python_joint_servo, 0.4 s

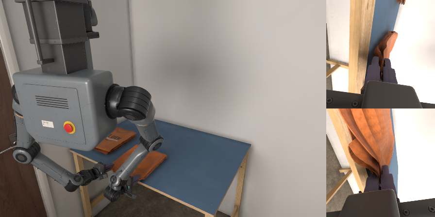R joints 42 -1 -142 72 -21 -112 82, 331 -90 25, 94 -26 -20, 20 -5 98, 8. L joints -1 26 -73 73 55 6 128, 389 124 25, 95 -25 -21, 20 -6 98, 9. Torso joints 578. Base. Camera -635 -577 892, 88 29 -37, 31 -95 -1
right.servo_j([0.736, -0.017, -2.474, 1.264, -0.375, -1.952, 1.435])
right.gripper.move(0.008)
left.servo_j([-0.016, 0.448, -1.268, 1.274, 0.959, 0.108, 2.240])
left.gripper.move(0.009)
torso.move(0.578)
base.move(0.000, 0.000, 0.000)

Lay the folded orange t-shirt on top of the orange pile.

right.servo_j([0.784, 0.032, -2.433, 1.379, -0.389, -1.943, 1.418])
right.gripper.move(0.007)
left.servo_j([-0.014, 0.501, -1.271, 1.390, 0.922, 0.012, 2.196])
left.gripper.move(0.006)
